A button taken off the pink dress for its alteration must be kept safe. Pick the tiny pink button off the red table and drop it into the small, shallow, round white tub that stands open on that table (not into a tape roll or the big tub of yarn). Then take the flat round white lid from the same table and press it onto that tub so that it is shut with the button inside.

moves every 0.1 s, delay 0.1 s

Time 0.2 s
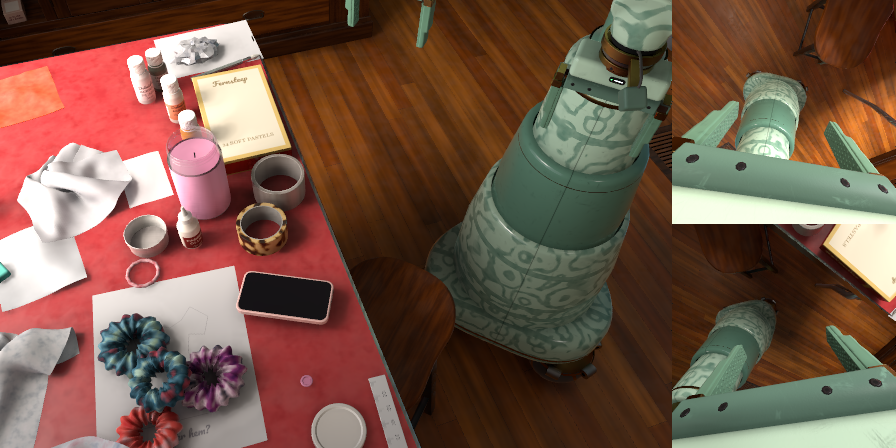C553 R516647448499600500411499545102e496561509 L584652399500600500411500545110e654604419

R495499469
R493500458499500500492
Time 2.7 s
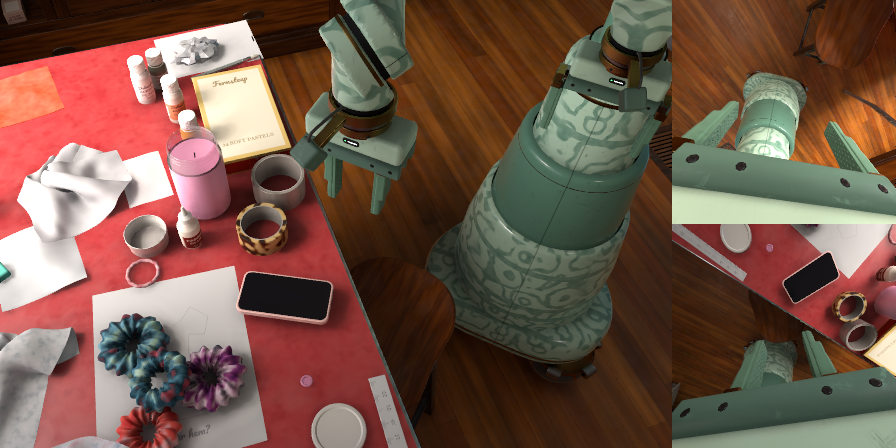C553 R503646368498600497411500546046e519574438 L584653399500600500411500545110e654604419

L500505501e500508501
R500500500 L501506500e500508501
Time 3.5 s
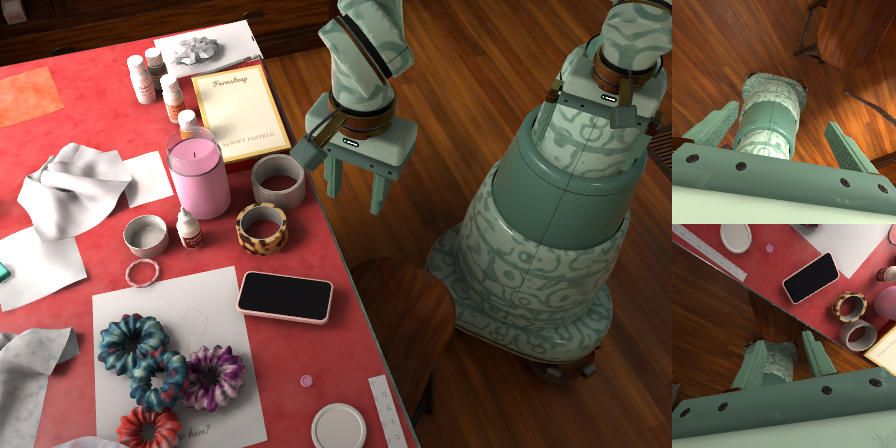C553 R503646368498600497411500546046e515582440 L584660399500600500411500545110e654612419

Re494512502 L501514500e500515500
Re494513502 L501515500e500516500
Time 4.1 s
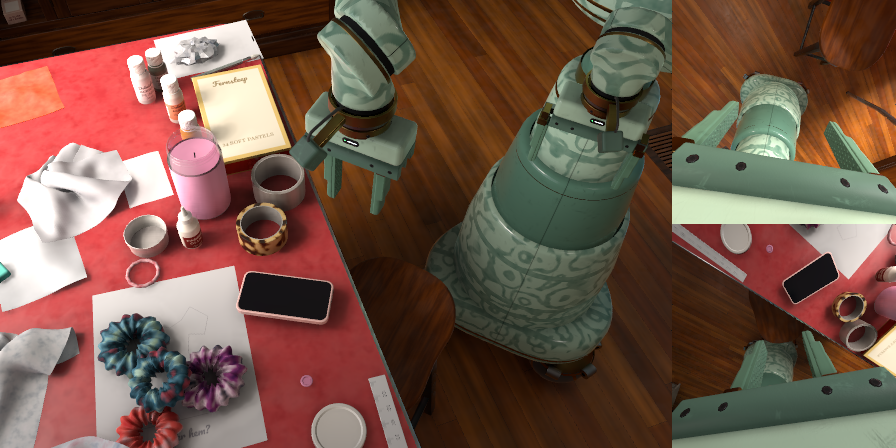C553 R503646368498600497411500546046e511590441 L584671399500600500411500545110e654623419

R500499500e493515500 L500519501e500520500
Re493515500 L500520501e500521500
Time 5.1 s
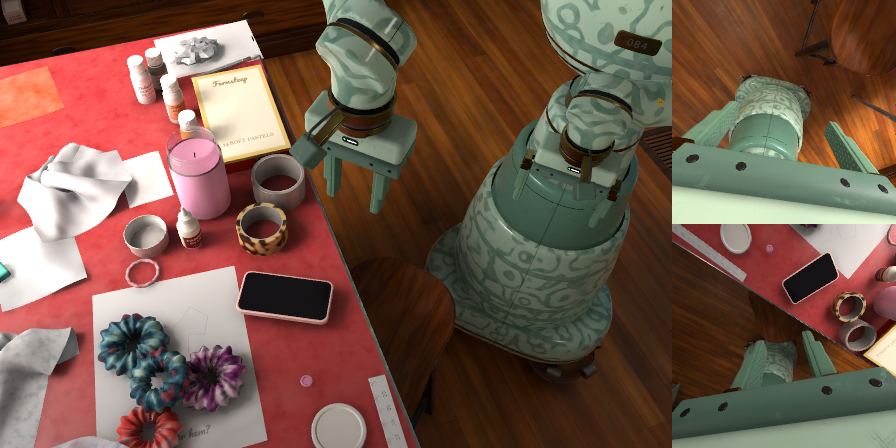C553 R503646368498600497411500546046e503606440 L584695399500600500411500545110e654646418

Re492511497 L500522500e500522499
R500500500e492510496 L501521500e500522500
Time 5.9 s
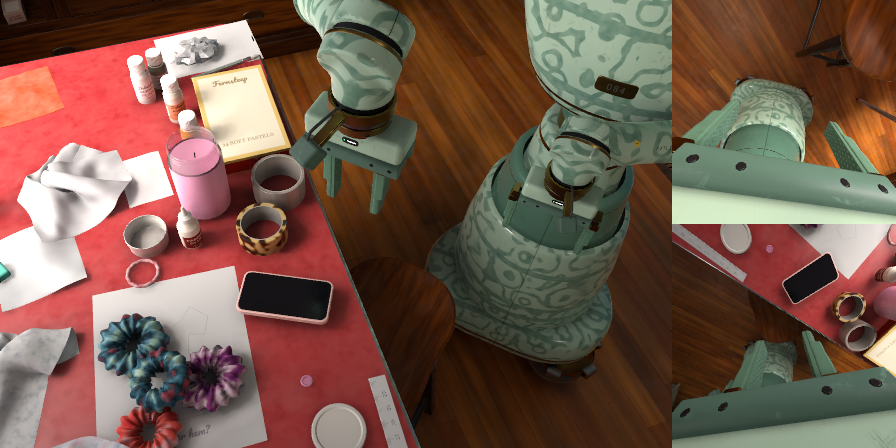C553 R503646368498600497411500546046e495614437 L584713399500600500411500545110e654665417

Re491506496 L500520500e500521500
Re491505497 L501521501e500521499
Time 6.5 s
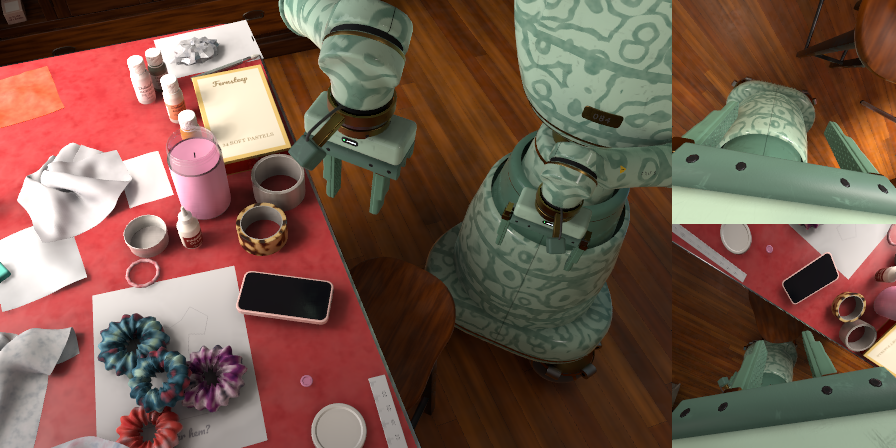C553 R503646368498600497411500546046e490617435 L584727399500600500411500545110e654679417

Re492504496 L500519500e500521500
Re492504496 L500518500e499521500
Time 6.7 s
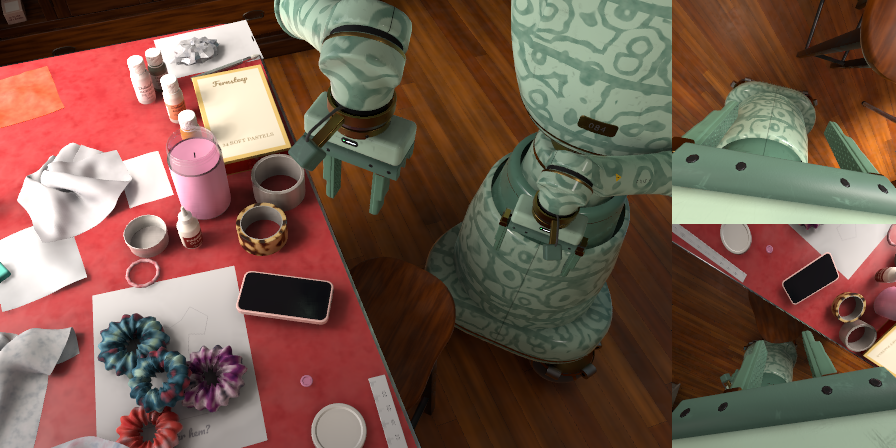C553 R503646368498600497411500546046e488618434 L584731399500600500411500545110e654683417

Re493504496 L500517501e499521501
R500500501e493504496 L500516501e499521501
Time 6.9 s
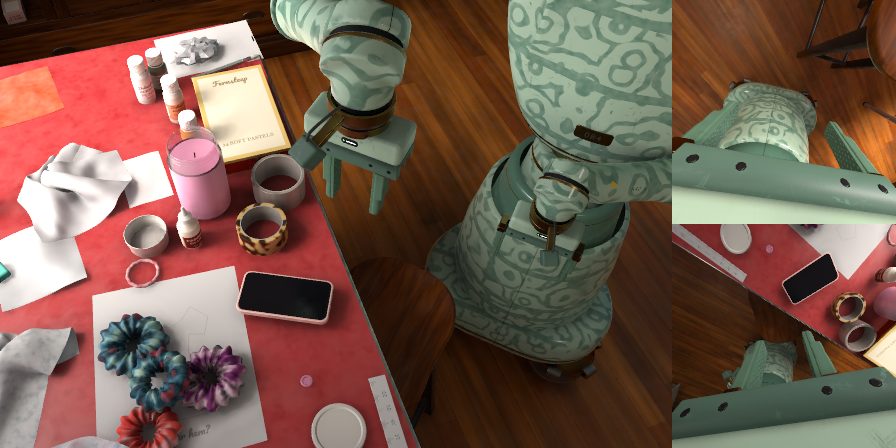C553 R503646368498600497411500546046e486619433 L584735399500600500411500545110e654688417

Re494503497 L500514500e499518500
Re495503497 L501513500e500515499
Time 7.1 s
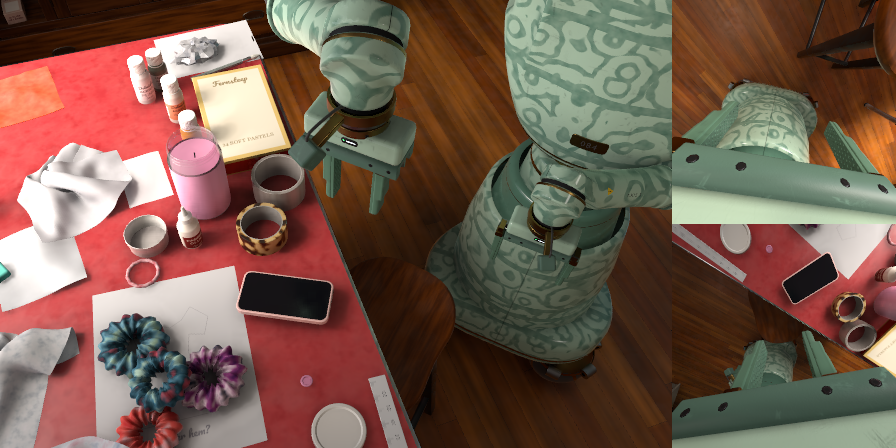C553 R503646368499600497411500546046e485620433 L584738399500600500411500545110e654692417

Re496502497 L501513501e500513499
Re497502497 L500512500e500512499
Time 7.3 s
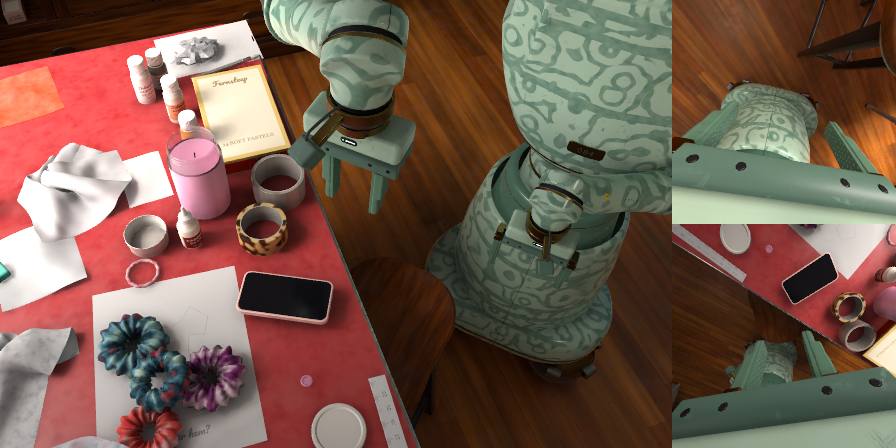C553 R503646368498600497411500546046e484620432 L584741399500600500411500545110e654695417

R500500500e497502498 L500511500e500511499
Re497502498 L500509500e500510499
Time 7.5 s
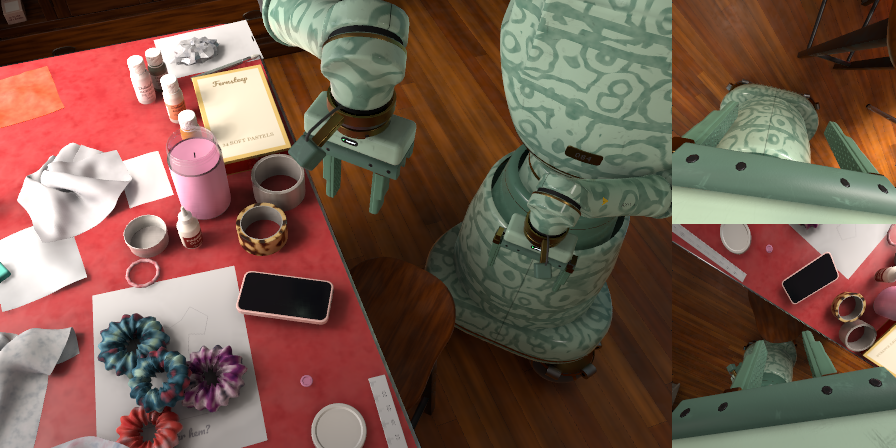C553 R503646368499600497411500546046e483621432 L584743399500600500411500545110e654698417

Re498502498 L500508500e500509499
R500500500 L500507500e500507500
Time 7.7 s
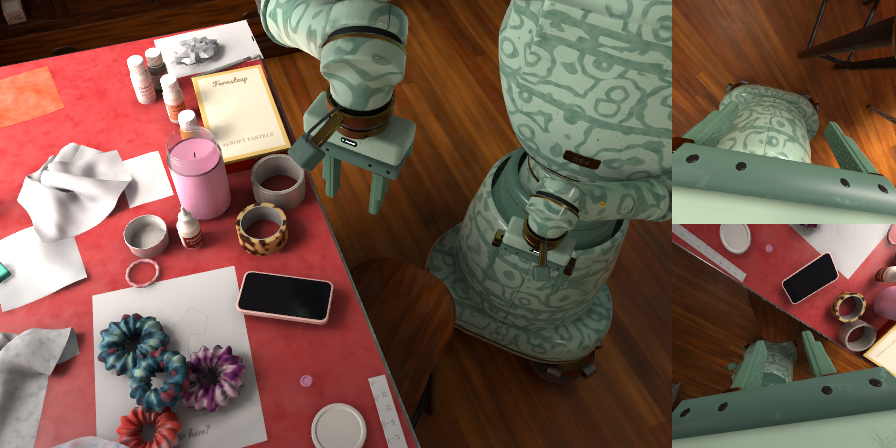C553 R503646368499600497411500546046e483621431 L584745399500600500411500545110e654700416

L500506501e500506500
L500504501e500505499
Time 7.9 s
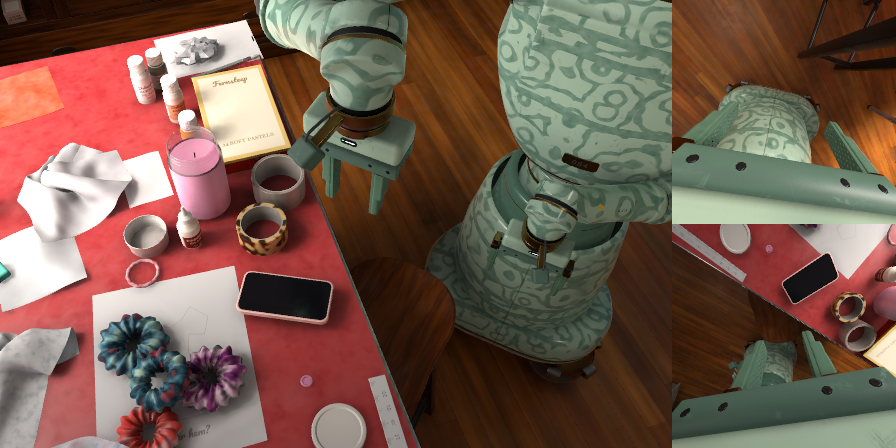C553 R503646368499600497411500546046e482621431 L584746399500600500411500545110e654701417

R500501500 L501503500e500503499
L501502500e501502500
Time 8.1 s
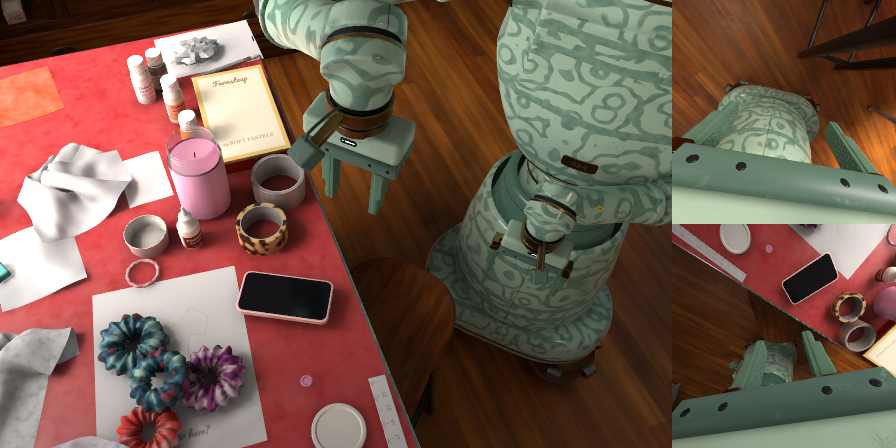C553 R503646368499600497411500546046e482621431 L584747399500600500411500545110e654702416

R501500501
hold
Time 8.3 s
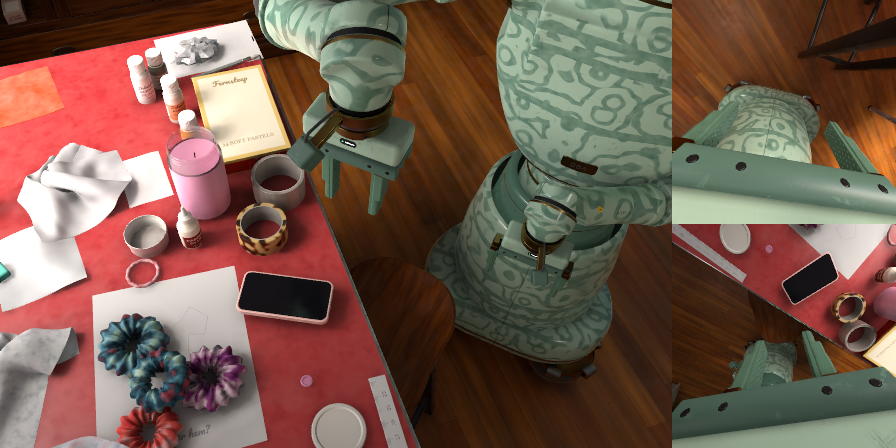C553 R503646368499600497411500546046e482622431 L584747399500600500411500545110e654702416

L500500500
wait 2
R500500500
R500501497
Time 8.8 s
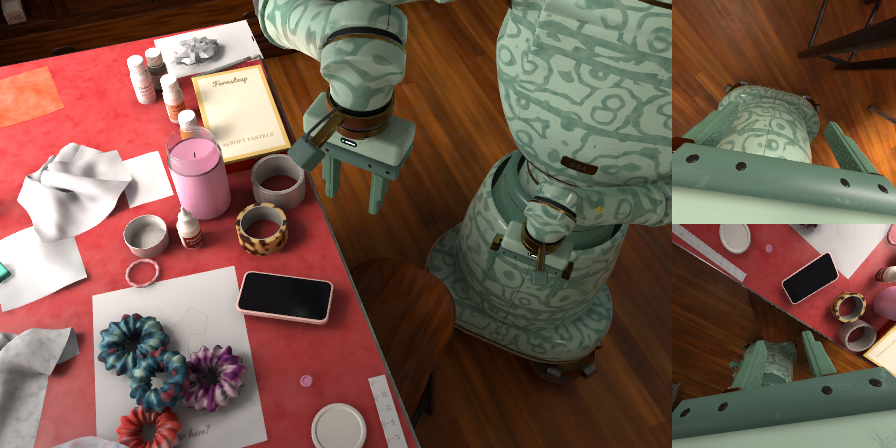C553 R503646368499600497411500546046e482622431 L584747399500600500411500545110e654702416

R500504492501500499500
R499508485503500497500e506498489
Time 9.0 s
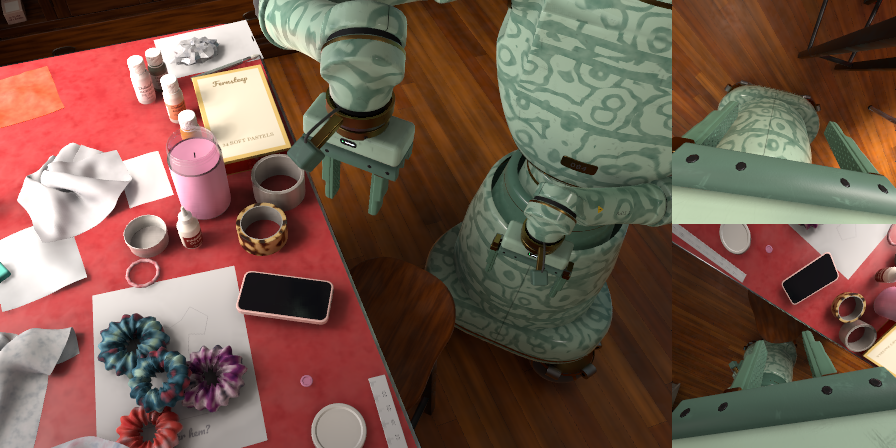C553 R503647367499600497411500546046e483622430 L584747399500600500411500545110e654702416

R498512479503500495500e508495485
R496514473502500495500e511496480
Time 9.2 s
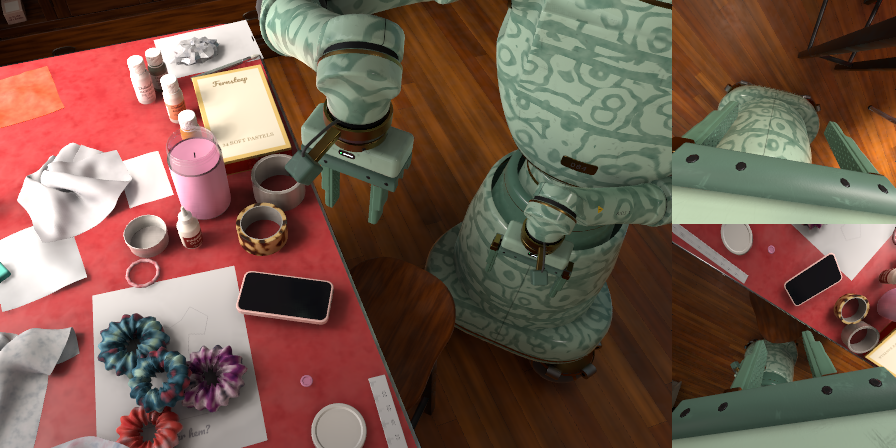C553 R502649363502600500411502546046e485621426 L584747399500600500411500545110e654702416

R493518468502500496500e514498477
R490520465501500497500e517497475
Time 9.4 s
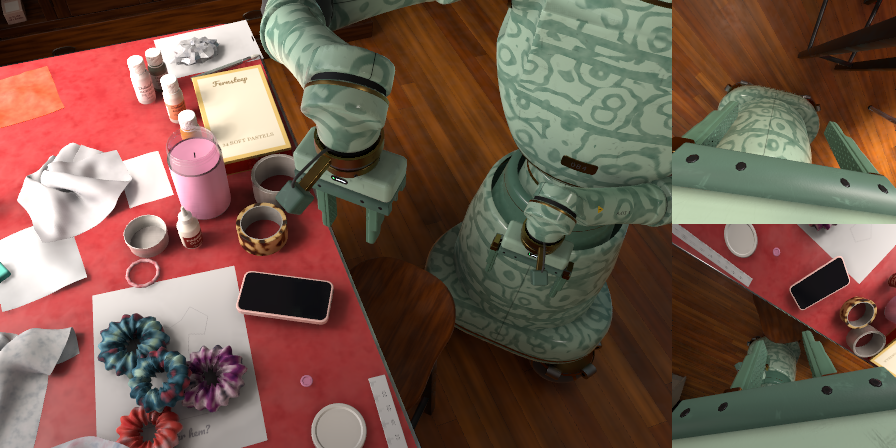C553 R501652357506600502411504546046e488620421 L584747399500600500411500545110e654702416

R486520466499501499500e517496476
R482519468497501502500e517496478
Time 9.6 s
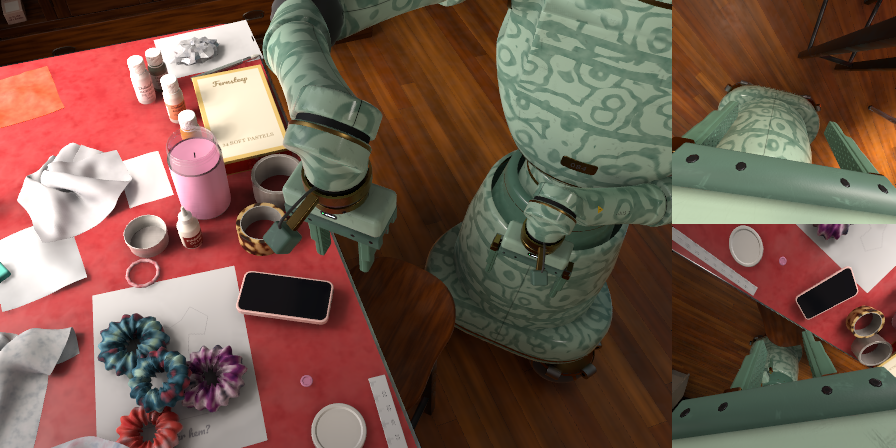C553 R499657349508600503412506546046e492619416 L584747399500600500411500545110e654702416

R479516471496500504500e517497480
R478512475496500505500e517497482
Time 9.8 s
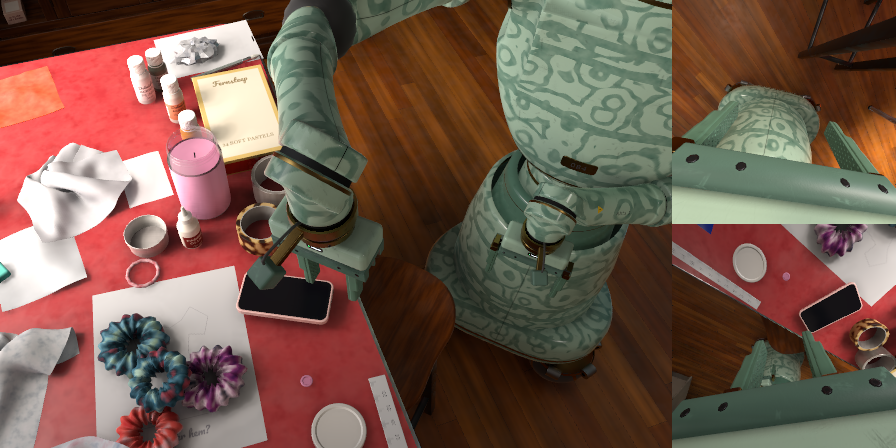C553 R494661342507600502412505547046e496618411 L584747399500600500411500545110e654702416

R479508481496500506500e513497487
R482505486497500506500e511497491
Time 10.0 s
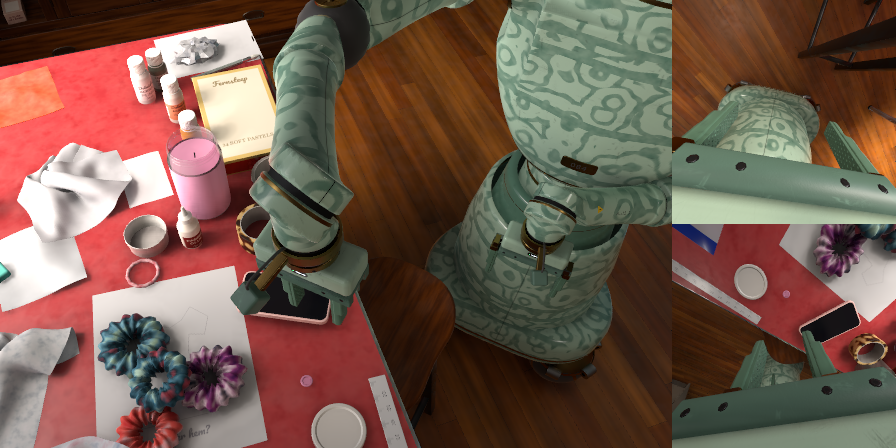C553 R490664337503600500412503547046e499618408 L584747399500600500411500545110e654702416

R487502491498499504500
R494500496498499502500
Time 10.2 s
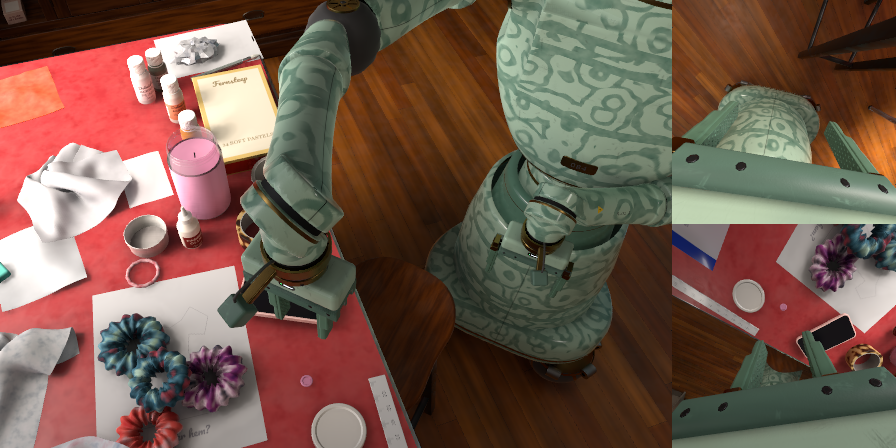C553 R486665335500600498411501546046e502617406 L584747399500600500411500545110e654702416

hold
hold
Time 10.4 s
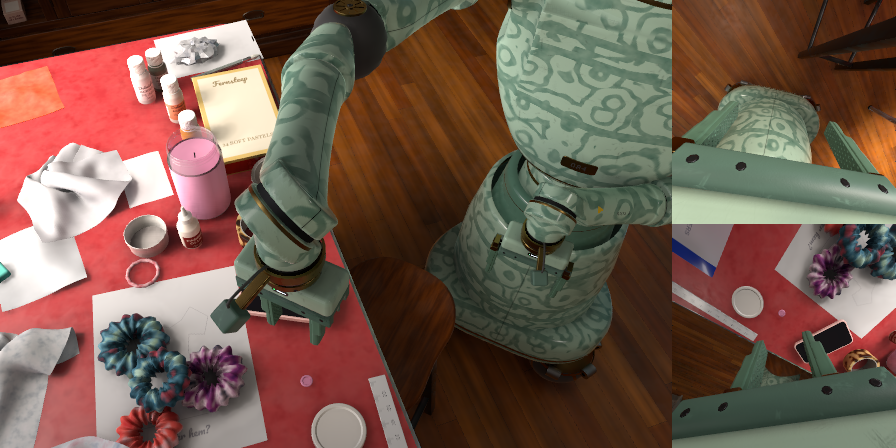C553 R485665334499600497411500546046e501618406 L584747399500600500411500545110e654702416

hold
hold
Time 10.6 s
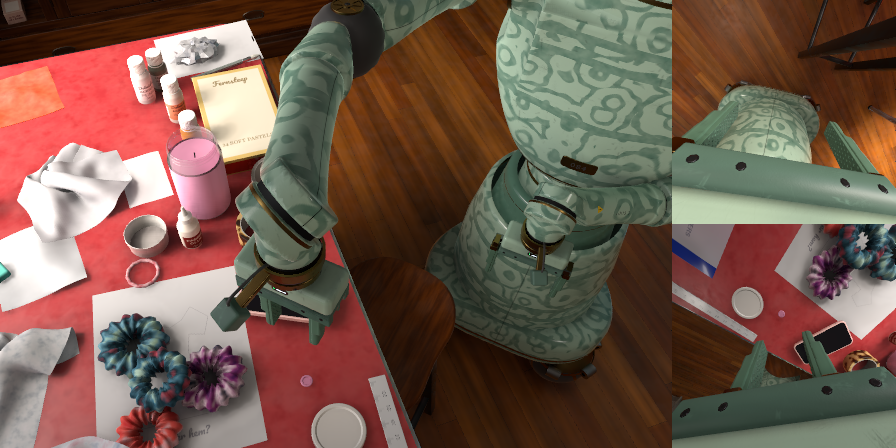C553 R485665334499600497411500546046e501618406 L584747399500600500411500545110e654702416

hold
hold
R501499501
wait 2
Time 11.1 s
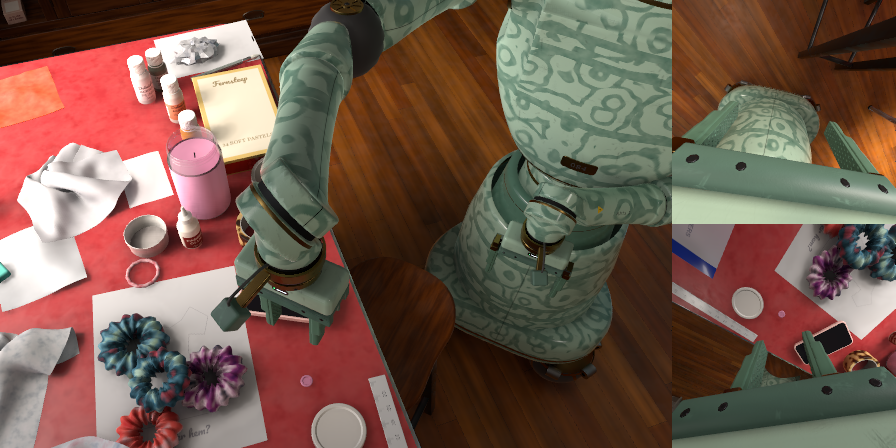C553 R485665334499600497411500546046e501618406 L584747399500600500411500545110e654702416

R500499500
R500502500 L500502501
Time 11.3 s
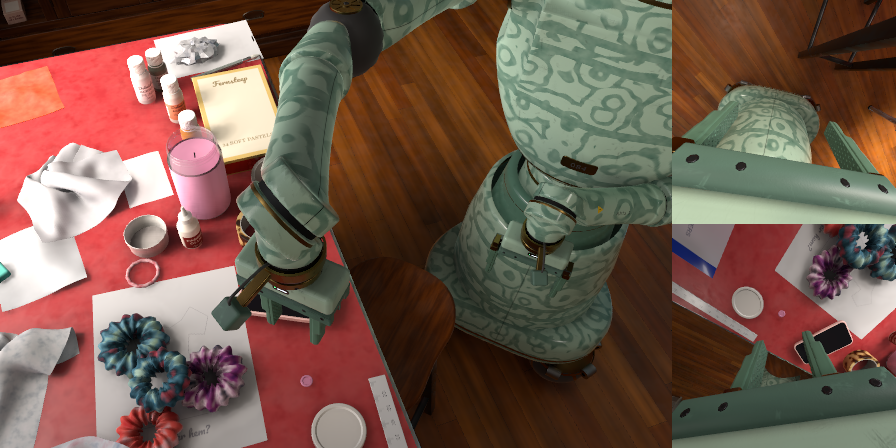C553 R485665334499600497411500546046e501617406 L584747399500600500411500545110e654702416

R500509500e497513498 L500508501e500507500
R500517500501500500500e492525498 L501515501501500500500e500516499
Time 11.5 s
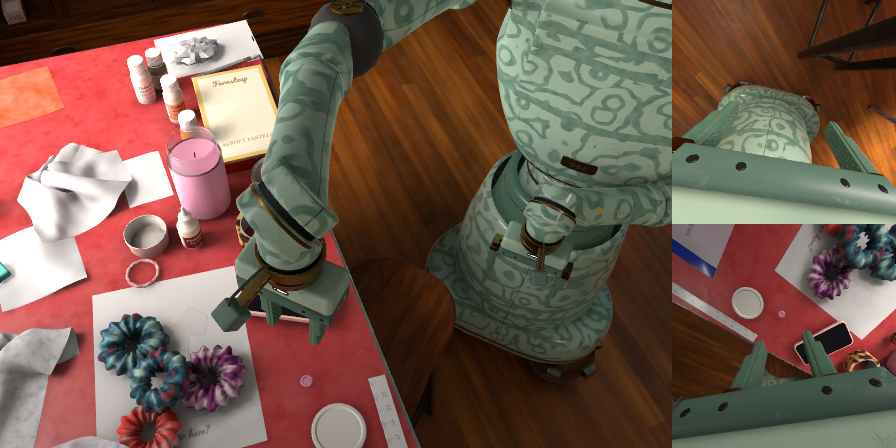C553 R486666334499600497411500546046e500620406 L584749399500600500411500545110e654703416

R499525499e488532499 L501522500e501522498
R500528499e487533500 L500526500e501522496
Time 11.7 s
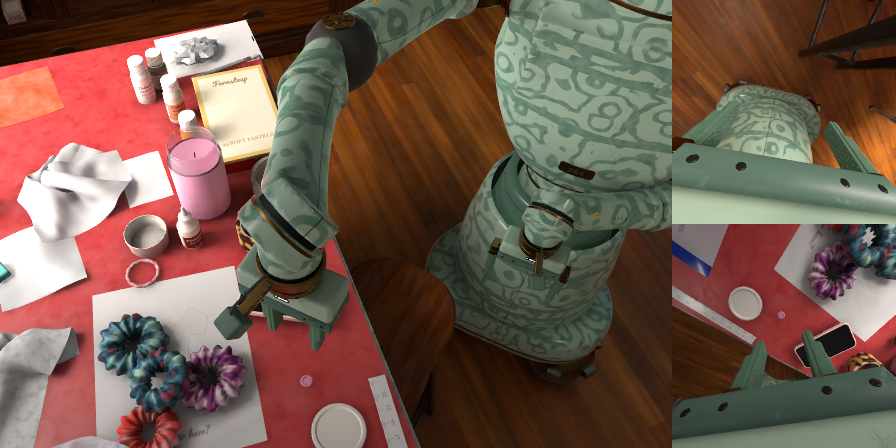C553 R485672334499600498411500546046e498627406 L584754399500600501411500545110e655708416

R500525500e487529500 L500525501e501521496
R500521501e488525500 L500521501e500521498
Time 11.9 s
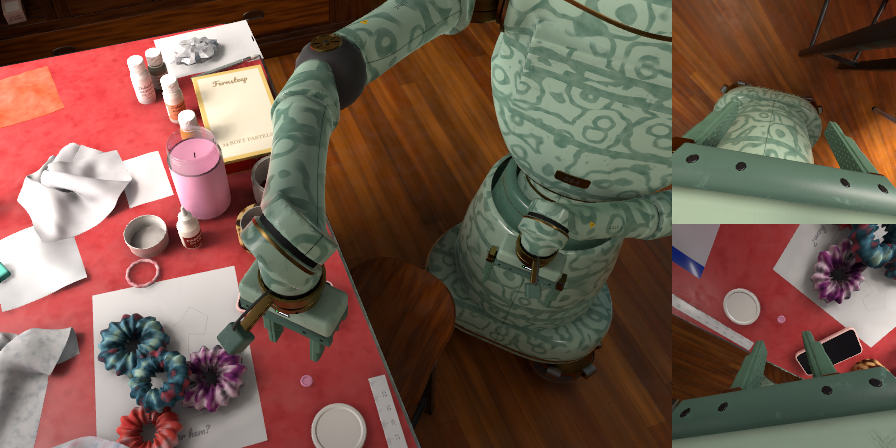C553 R485678334499600498411500546046e495633406 L584760399500600501411500545110e655712415

R500520500e488523500 L500519500e500521499
R501520500e488523500 L500520500e500521498
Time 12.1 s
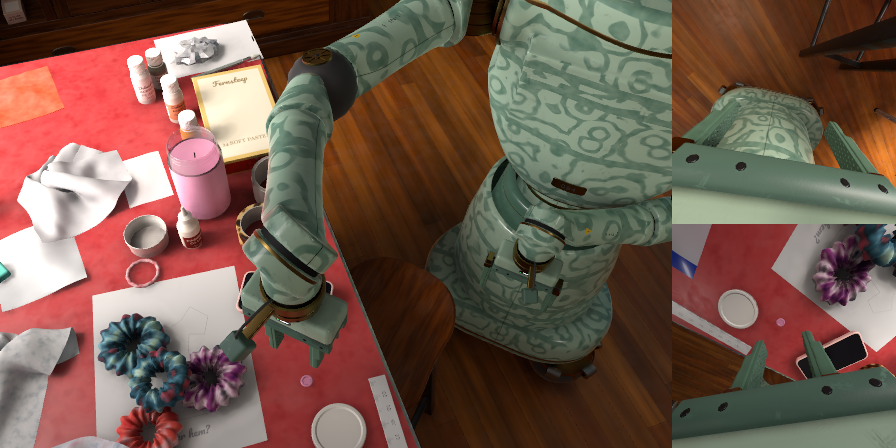C553 R485683334499600498411500546046e492638406 L584764399500600501411499545110e655717415

R500519501e488523500 L500520500e500521498
R500519501e488522500 L500520500e500521498
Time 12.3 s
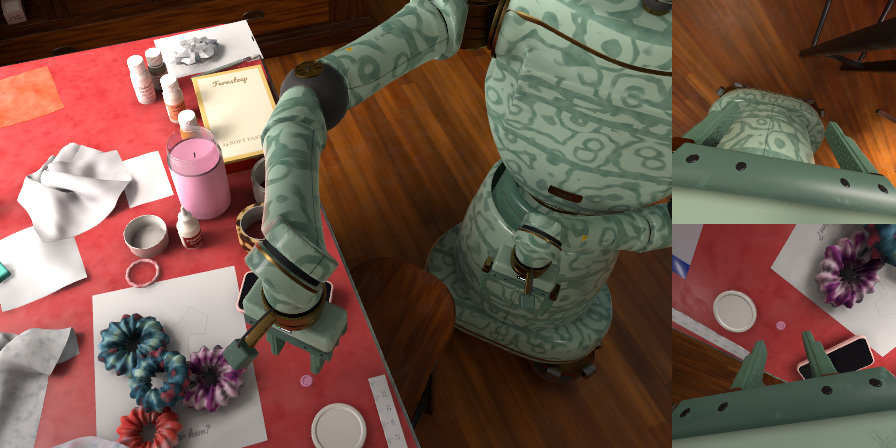C553 R485687334498600498411500546046e490644406 L584769399500600501411500545110e655721414

R500519501e488521500 L500519500e500521498
R501517501e488519500 L500519500e500521498
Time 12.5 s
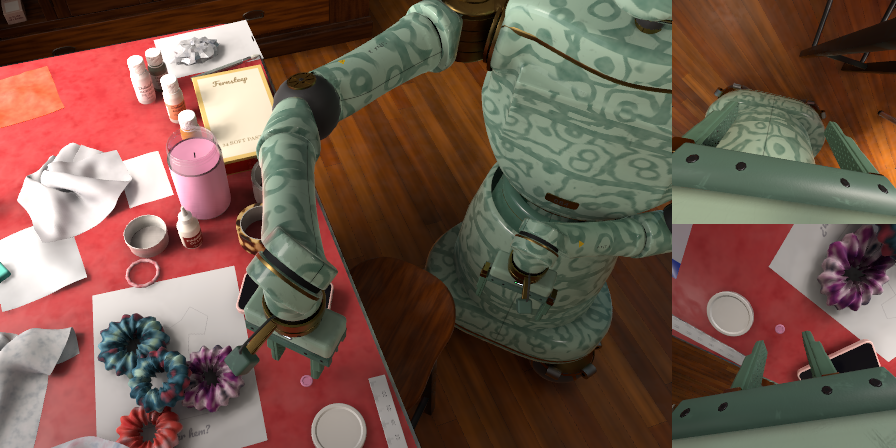C553 R485691334499600498411500546046e487648406 L584773399500600501411500545110e655726414

R501513501e488516501 L500515499e500520500
R501506501499500500500e491509501 L500508499499500500500e499514501
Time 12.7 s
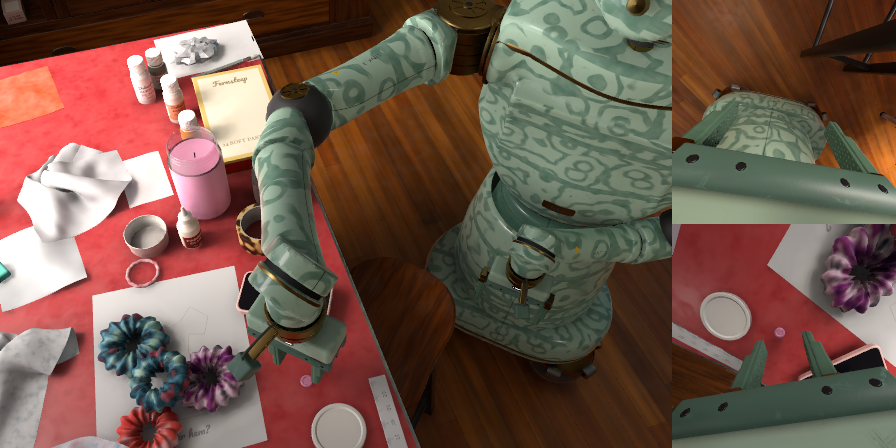C553 R485695334499600497411500546046e484652406 L584777399500600501411499545110e655730413

R501499501
hold
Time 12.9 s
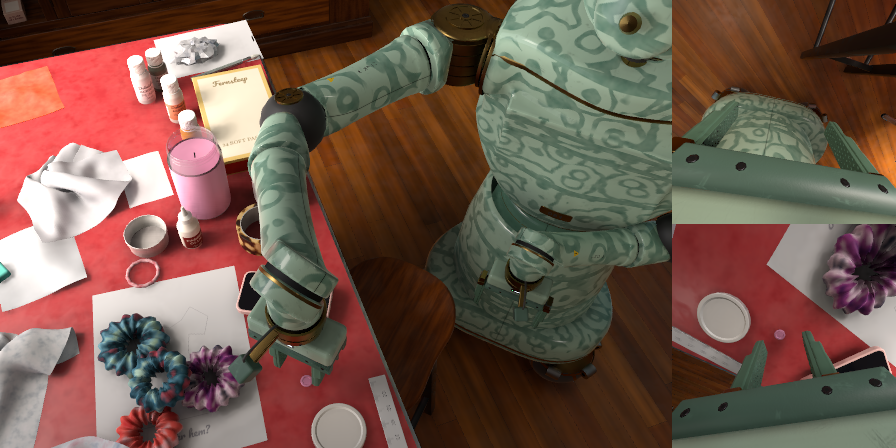C553 R485695334498600496411500546046e483652407 L584777399500600500411500545110e655732414

hold
hold
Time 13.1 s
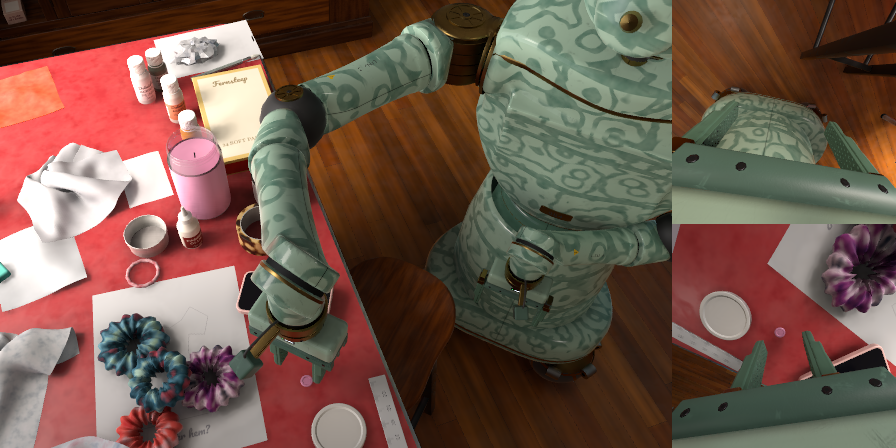C553 R486694334498600497411500546046e483652407 L584777399500600500411500545110e655732414

hold
R502507500500500500484
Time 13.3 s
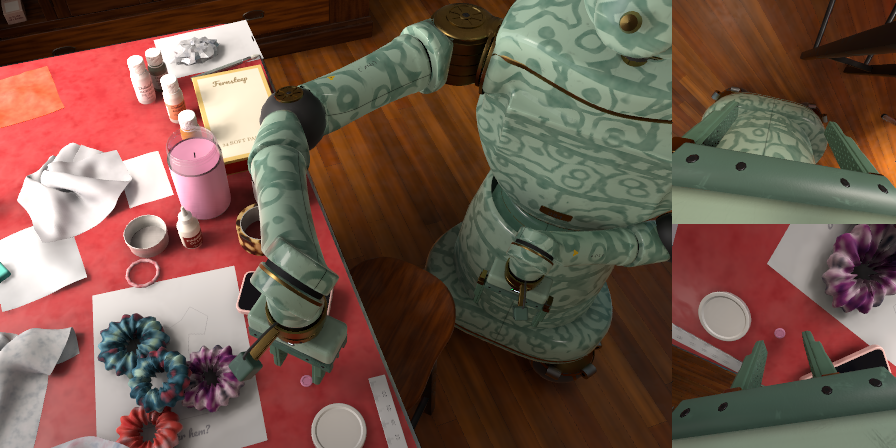C553 R485694334498600497411500546046e483652407 L584777399500600500411500545110e655732414

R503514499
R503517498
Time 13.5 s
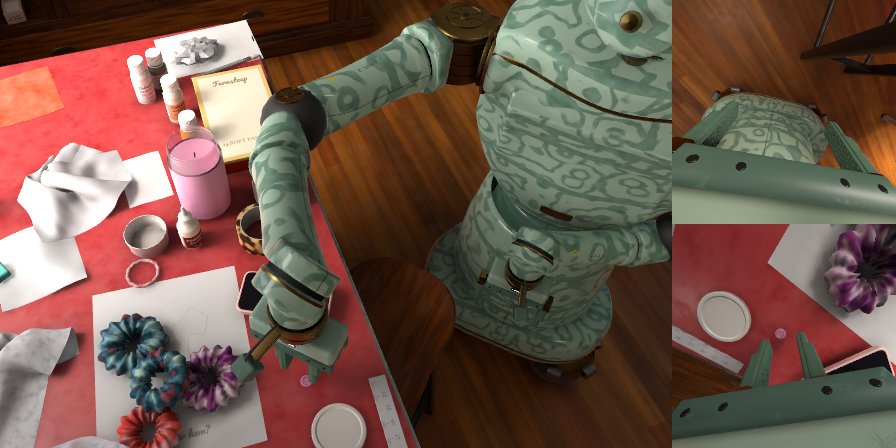C553 R486697334498600497411500546030e483654407 L584777399500600500411500545110e655732414

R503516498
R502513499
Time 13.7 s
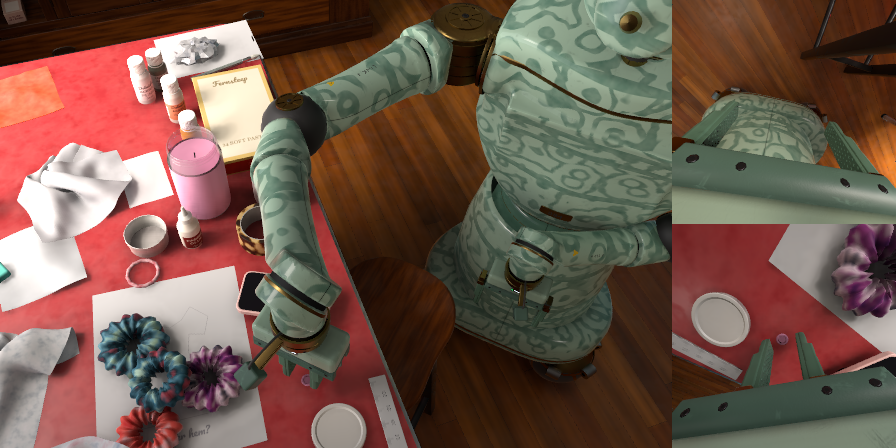C553 R487701333498600497411500546030e484656406 L584777399500600500411500545110e655732414

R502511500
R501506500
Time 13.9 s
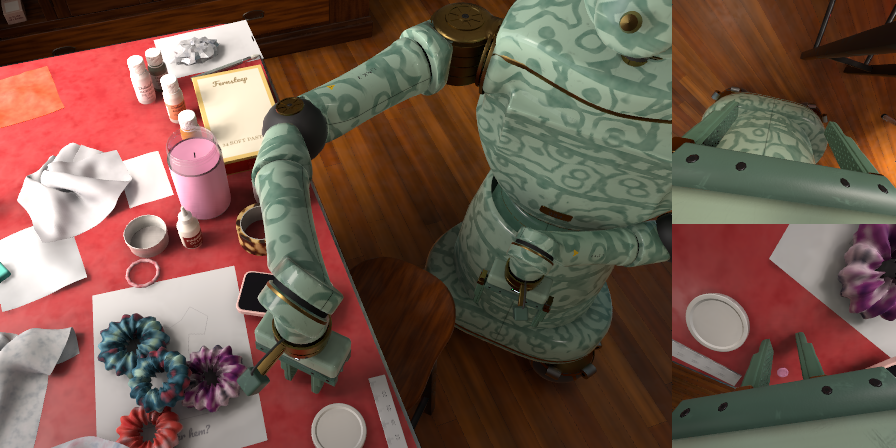C553 R487704333499600497411500546030e484657406 L584777399500600500411500545110e655732414

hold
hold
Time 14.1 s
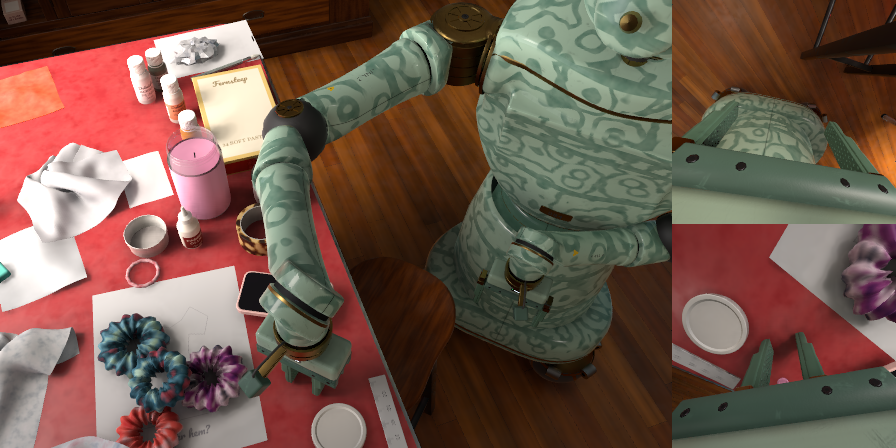C553 R487704333498600497411500546030e484658406 L584777399500600500411500545110e655732414

R503490504500497501500
R508482508498493501500
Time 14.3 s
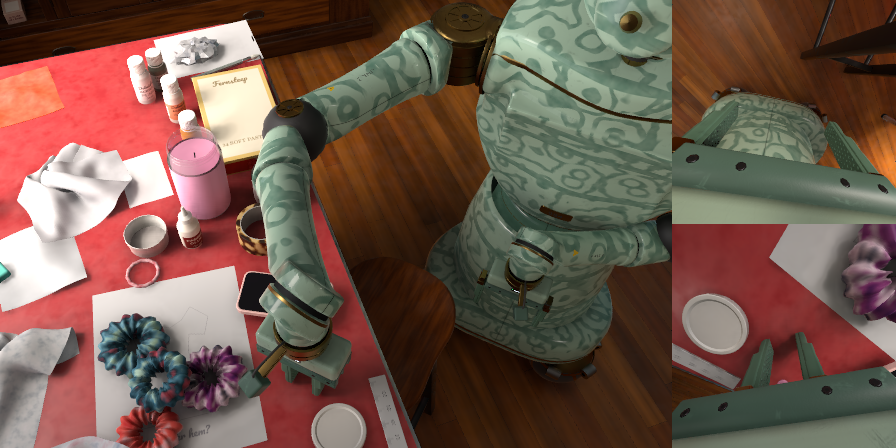C553 R487703334498600497410500544030e483657407 L584777399500600500411500545110e655732414

R515483515497490501500
R521492521497489501500
